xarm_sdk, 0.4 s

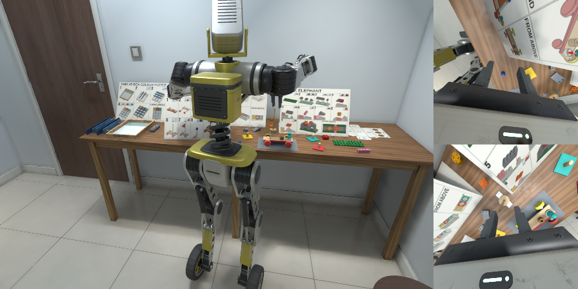R 594 -93 191, 18 -6 -98, -36 -93 -1, 36. L 377 157 140, 0 0 -100, 96 -28 0, 51. Base. Camera -889 -400 643, 81 40 -44, 43 -90 -3
right.set_servo_cartesian([593.5, -92.9, 191.3, -179.5, -10.8, -21.0])
right.set_gripper_position(280)
left.set_servo_cartesian([376.7, 157.0, 140.2, -179.9, 0.0, 73.7])
left.set_gripper_position(392)
base.move(0.0, 0.0, 0.0)

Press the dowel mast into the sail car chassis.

right.set_servo_cartesian([605.2, -82.8, 191.2, -179.7, -11.9, -16.5])
left.set_servo_cartesian([376.7, 156.6, 140.3, -179.9, 0.0, 73.7])
base.move(-0.1, 0.0, 0.0)
